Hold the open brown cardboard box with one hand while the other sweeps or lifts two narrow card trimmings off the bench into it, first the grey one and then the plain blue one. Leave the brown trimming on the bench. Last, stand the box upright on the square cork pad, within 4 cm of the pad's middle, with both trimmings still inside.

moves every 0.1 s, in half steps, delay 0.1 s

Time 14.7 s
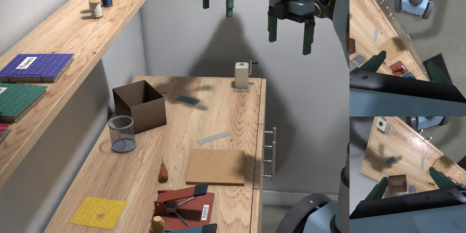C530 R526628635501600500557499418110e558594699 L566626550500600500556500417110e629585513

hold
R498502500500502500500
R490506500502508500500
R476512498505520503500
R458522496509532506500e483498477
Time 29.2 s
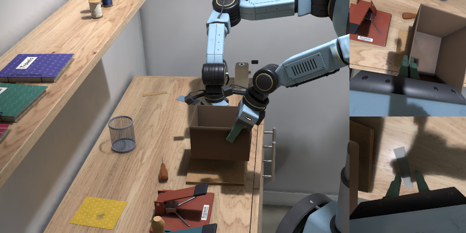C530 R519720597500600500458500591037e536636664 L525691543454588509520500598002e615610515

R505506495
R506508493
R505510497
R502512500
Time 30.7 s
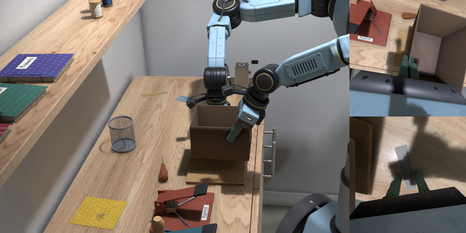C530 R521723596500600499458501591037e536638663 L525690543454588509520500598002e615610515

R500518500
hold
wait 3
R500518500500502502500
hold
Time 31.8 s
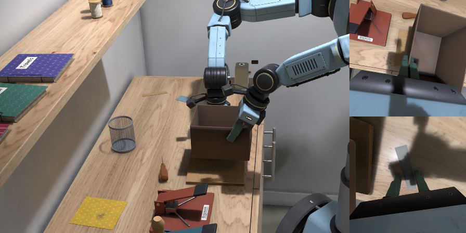C530 R521723596500600499459501591035e536638663 L525690543453588509520500598002e615610515

R500518500500500500497
hold
R500518502500500500497
hold
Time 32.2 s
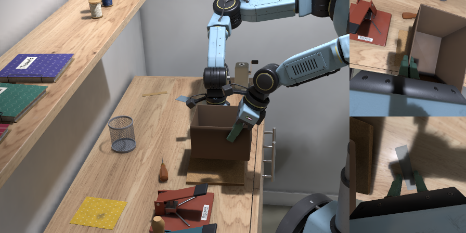C530 R521723596501600499459501591032e536638663 L525690543453588509520500598002e615610515

R501518502500500500497
hold
R501518502500500500497
hold
hold
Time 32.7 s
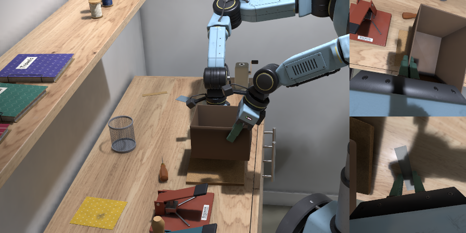C530 R521723596500600499459501591025e536638663 L525690543453588509520500598002e615610515

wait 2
R501512504
R501502504
R501486504
R500468500
R500460498
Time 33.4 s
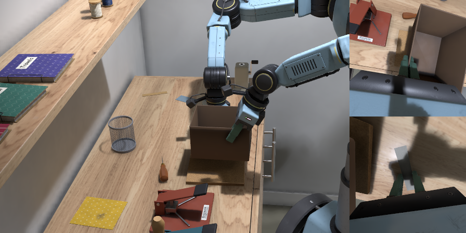C530 R521722596501600499459501591025e536637664 L525691543454588509520500598002e615610515

R500466498
R500482500
hold
hold
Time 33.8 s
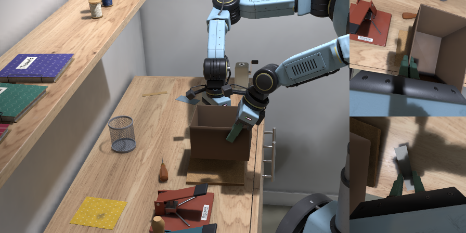C530 R521715596501600499458501591025e536634665 L525691543454588509520500598002e615610515

hold
R500484498500504498500
R501464496501508494500
R502440492502514490500
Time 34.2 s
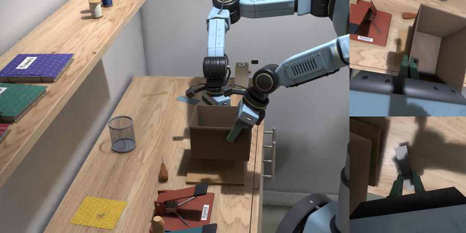C530 R521713596502600499460501592025e536634665 L525691543454588509520500598002e615610515

R500422490501518488500
R502412490501520486500
R502412490501520486500e499464494
R503410488501520486500e499462487
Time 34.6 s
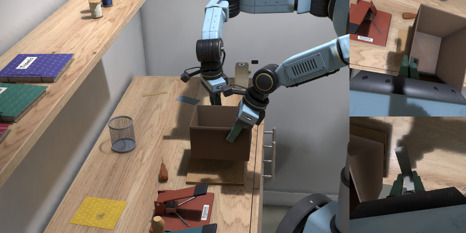C530 R521696594511599500473503596025e535628665 L525691543454588509520500598002e615610515

R503412488502522484500e501464488
R503416480502522484500
R499424469502522484500
R496440456502522484500
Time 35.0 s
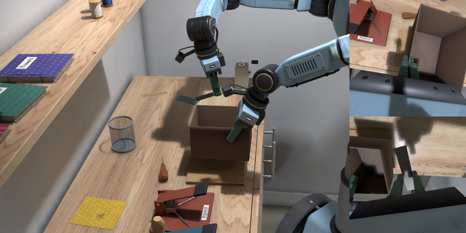C530 R521677590522598498490504599025e536620662 L525691543454588509520500598002e615610515

R497460446501520486500
R496478441503518488500
R493490443502516490500
R493496443500514492500
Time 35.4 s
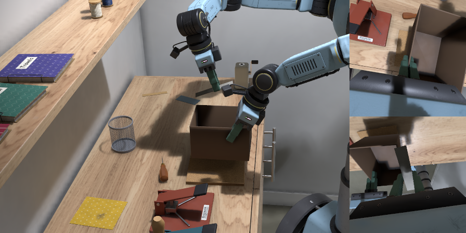C530 R521669579532595496505502600025e535618650 L525691543454588509520500598002e615610515

R495500445500512492500
R494502447502512492500
R494504449502512492500
R496512458499508494500
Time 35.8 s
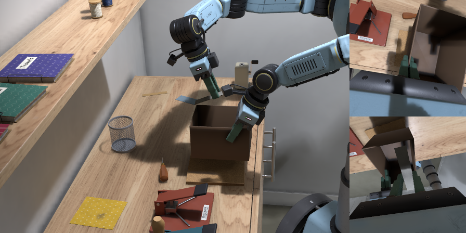C530 R519669567538592494515501599025e537619636 L525691543454588509520500598002e615610515

R499524469499506496500
R500532482
R502534492500502500500
R505536497
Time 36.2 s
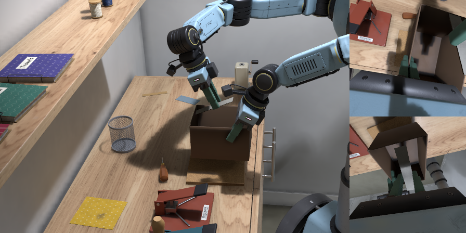C530 R519674561540591492519500598025e539623627 L525691543454588509520500598002e615610515

R504536499
R504536501
R504536501
R504536499
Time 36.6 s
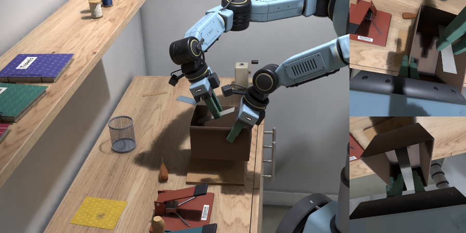C530 R520682560540591492519500598025e539626627 L525691543454588509520500598002e615610515

R504536499
R504536499
R504536499
R502536499
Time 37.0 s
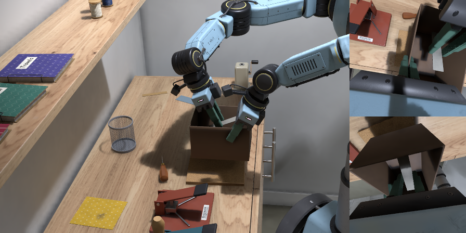C530 R521690560540591492519500598025e539630627 L525691543454588509520500598002e615610515

R502534499
R504528499
R502518499
hold
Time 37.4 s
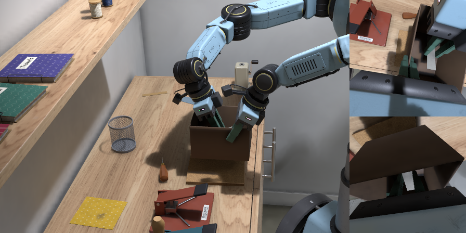C530 R522697560540591492519500598025e539634627 L525691543454588509520500598002e615610515

R500502500
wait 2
R502500500500500500526
hold
R500500500
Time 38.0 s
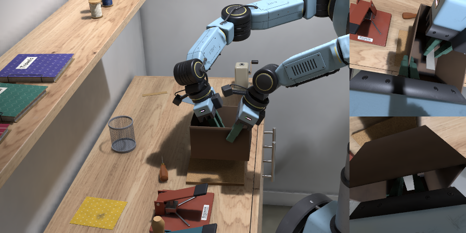C530 R522697560540591492519500598026e539635627 L525691543454588509520500598002e615610515

hold
hold
hold
R498490500
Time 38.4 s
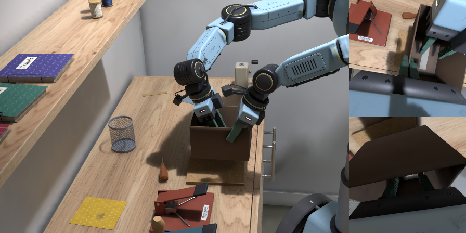C530 R522697560540591492519500598051e539635627 L525691543454588509520500598002e615610515

R496470501
R493442502
R491414502
R487402509
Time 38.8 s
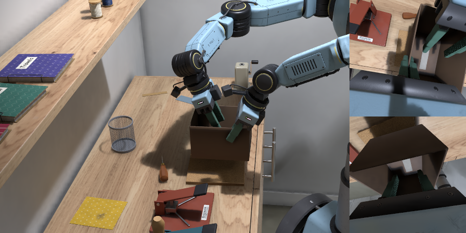C530 R521688560540591492519500598051e539631627 L525691543454588509520500598002e615610515

R485400519501502502500
R483428545503506505500
R481468578502508507500
R478504600504510507500e483486603
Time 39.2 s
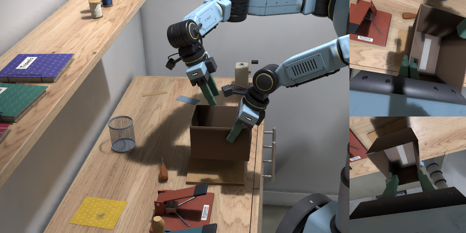C530 R517670567537593492522500598051e538621632 L525691543454588509520500598002e615610515

R477524603506512510500 L500500502
R480536598506512510500
R480544596504510509500
R480546596504510509500
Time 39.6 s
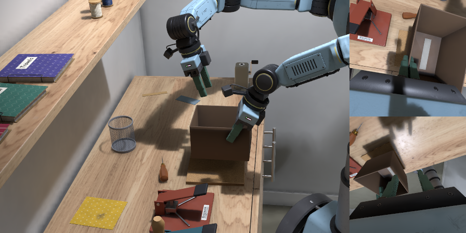C530 R512676589529595492530498595051e535620655 L525691543454588509520500598002e615610515

R480548598506510510500
R481546594506510510500
R481546594504512509500
R480548596504512509500
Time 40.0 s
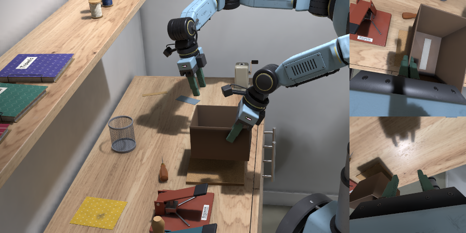C530 R508686610521597493538498592051e537624673 L525691543454588509520500598002e615610515

R480548596506510510500
R480546596505510512500
R480546596503510511500
R480546596504510509500
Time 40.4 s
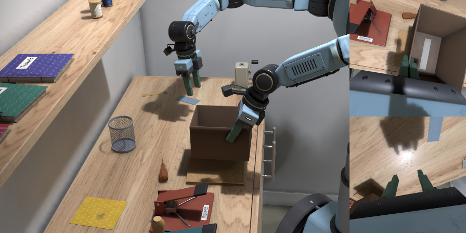C530 R503697632513599495546498589051e543627688 L525691543454588509520500598002e615610515

R481546594506512510500
R481546594506512510500
R482546597506510510500
R482550588504510509500
